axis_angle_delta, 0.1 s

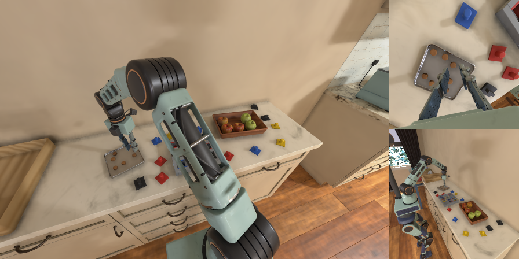R 546 272 77, 0 0 -100, -50 -87 1, 30. Base. Camera -1 110 637, 70 -22 -68, -30 -95 0

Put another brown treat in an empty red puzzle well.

position: 0.0 0.1 -0.6; rotation: 0.79 -0.58 0.22 0.4
base: 0.0 0.0 0.0
